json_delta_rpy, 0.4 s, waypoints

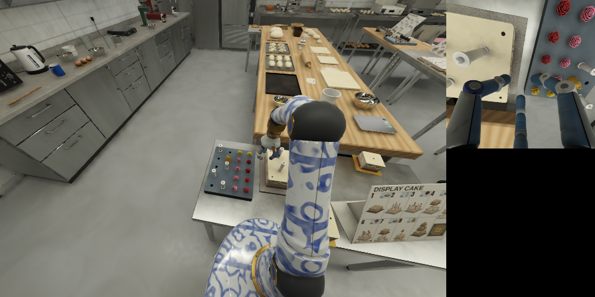R 543 37 169, 0 1 -100, 34 94 1, 40, tips 0 -28 147, 24 14 147, -24 14 147. Base. Camera 16 165 801, 64 12 -76, 18 -98 0

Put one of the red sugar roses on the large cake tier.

{"arm": {"position": {"x": 30.9, "y": 75.5, "z": -90.1}, "rotation": {"roll": -0.3, "pitch": 0.2, "yaw": 21.9}, "grip": 0.29, "thumb": {"thumb_x": 0.0, "thumb_y": -0.1, "thumb_z": 0.0}, "index": {"index_x": 0.5, "index_y": -0.1, "index_z": 0.6}, "middle": {"middle_x": -0.1, "middle_y": 0.1, "middle_z": 0.0}}}
